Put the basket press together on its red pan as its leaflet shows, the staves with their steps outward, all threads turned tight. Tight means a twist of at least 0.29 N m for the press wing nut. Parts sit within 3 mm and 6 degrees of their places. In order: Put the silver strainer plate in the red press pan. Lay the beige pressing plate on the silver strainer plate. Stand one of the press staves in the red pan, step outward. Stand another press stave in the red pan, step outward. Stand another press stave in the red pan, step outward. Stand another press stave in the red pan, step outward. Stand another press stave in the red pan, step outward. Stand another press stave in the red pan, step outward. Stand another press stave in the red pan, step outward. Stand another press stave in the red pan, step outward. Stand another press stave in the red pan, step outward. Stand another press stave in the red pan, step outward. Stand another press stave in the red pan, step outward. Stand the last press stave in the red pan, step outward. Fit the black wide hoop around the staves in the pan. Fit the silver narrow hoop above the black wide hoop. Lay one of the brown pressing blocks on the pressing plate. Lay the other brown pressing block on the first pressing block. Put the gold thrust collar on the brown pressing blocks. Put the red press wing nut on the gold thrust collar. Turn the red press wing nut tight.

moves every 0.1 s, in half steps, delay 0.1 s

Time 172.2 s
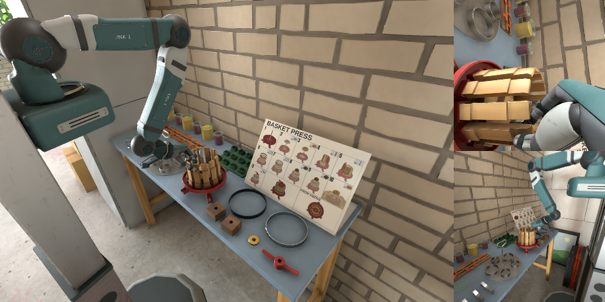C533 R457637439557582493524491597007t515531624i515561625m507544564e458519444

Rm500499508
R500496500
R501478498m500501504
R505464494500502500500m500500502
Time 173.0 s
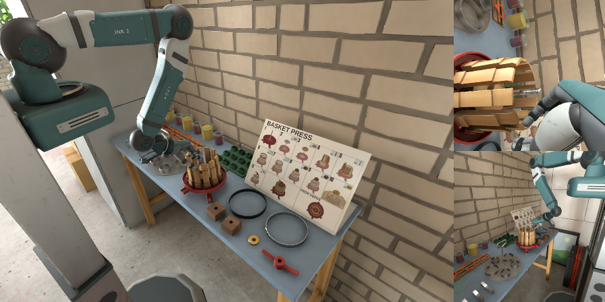C533 R462631433556582488533491594011t515528624i515565626m506543573e463512438

R512500486
hold
R501500498
hold
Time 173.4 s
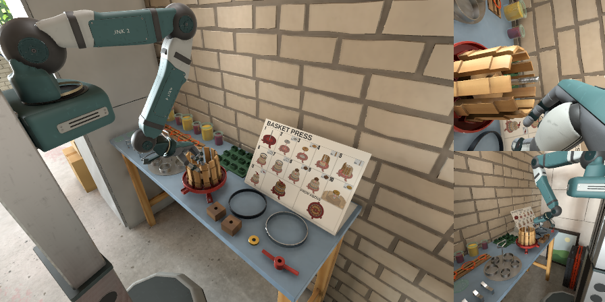C533 R463631431556582486536491593011t515528624i515565626m507543574e464512436

hold
hold
Rt500499500i500502500m500500501
Rt500490502i501513502m499501513
Rt500475502i503526502m498517537
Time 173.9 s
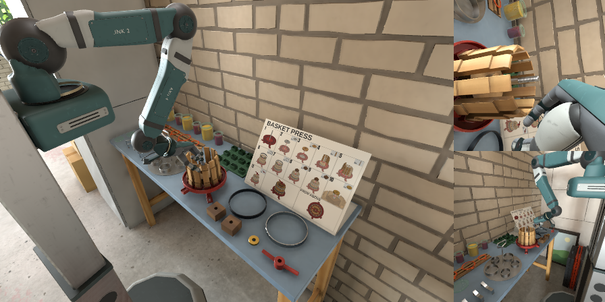C533 R463631431556582486536491593015t515526625i515569626m506543578e464512436

Rt500467500i507531500m498542547
Rt501471497i506523497m499558534
Rt500482496i506515496m502541513
Ri503508498m502525501
